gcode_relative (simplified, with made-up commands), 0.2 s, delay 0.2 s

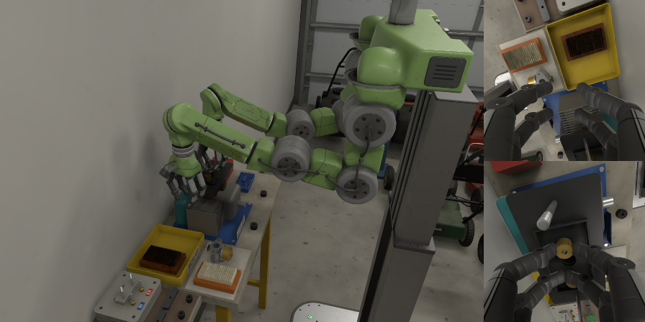R 555 -5 1075, 3 15 -99, -98 22 0, 13, tips 19 -14 146, 18 15 146, -18 5 143, -18 -5 143. L 550 216 1109, 0 0 -100, 94 -34 0, 28, tips 18 22 147, 18 -22 146, -18 -22 146, -18 21 147. Base. Camera 156 1040 1771, 23 -83 -51, -96 -27 0

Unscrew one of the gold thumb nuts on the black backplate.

T1 G91 G1 X-6.8 Y-3.3 Z0.2 A0.0 B0.1 C25.4 S0.0
T2 G91 G1 X0.0 Y0.0 Z0.0 A0.0 B0.0 C0.0 S28.4
